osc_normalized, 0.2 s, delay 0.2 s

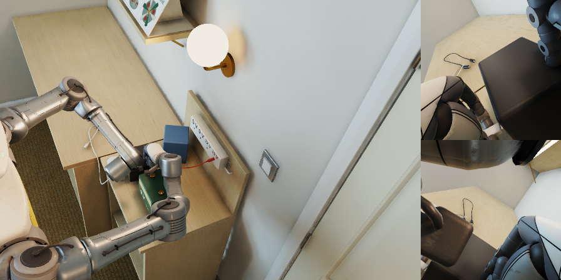R 609 244 861, -6 35 -94, 12 93 34, 0, tips 22 47 87, 19 50 134, 6 47 80, -11 43 71. L 509 280 782, 11 5 -99, -18 -98 -7, 0, tips 18 -41 122, 19 -63 123, 7 -49 67, -11 -47 60. Base. Camera 124 -706 2153, 45 52 -73, 83 -54 13

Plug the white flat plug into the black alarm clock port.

[0.000, -0.001, -0.009, 0.000, 0.000, 0.000, 1.00, 0.000, 0.000, 0.000, -0.005, 0.006, 0.005, 0.000, 0.000, 0.000, 0.000, 0.000, 0.000, 0.024, -0.002, -0.009, 0.001, 0.010, 0.000, 0.99, 0.000, 0.000, 0.000, 0.000, 0.000, 0.000, 0.000, 0.000, 0.000, 0.000, 0.000, 0.000, 0.000, 0.000, 0.000]
